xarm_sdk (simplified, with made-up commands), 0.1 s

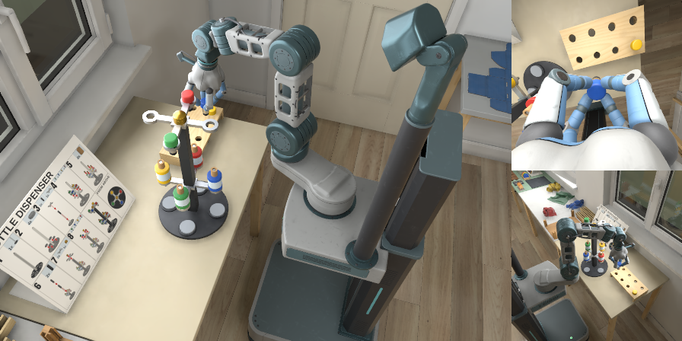R 517 -183 257, 12 -3 -99, -85 -52 -9, 26, tips 0 -23 155, 22 0 155, 0 23 155, -23 0 155. Base. Camera 65 819 1281, 16 -60 -78, -96 -29 2
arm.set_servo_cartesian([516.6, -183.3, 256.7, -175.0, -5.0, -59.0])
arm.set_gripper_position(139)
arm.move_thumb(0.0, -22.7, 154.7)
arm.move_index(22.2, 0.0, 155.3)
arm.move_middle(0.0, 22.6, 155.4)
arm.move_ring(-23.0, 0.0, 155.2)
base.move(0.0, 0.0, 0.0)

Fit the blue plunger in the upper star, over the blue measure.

arm.set_servo_cartesian([500.3, -156.9, 303.6, -175.5, -4.1, -61.5])
arm.set_gripper_position(61)
arm.move_thumb(0.0, -3.5, 144.0)
arm.move_index(-10.3, 0.0, 134.4)
arm.move_middle(0.0, -10.0, 134.3)
arm.move_ring(9.7, 0.0, 134.1)
base.move(0.1, 0.0, 0.0)
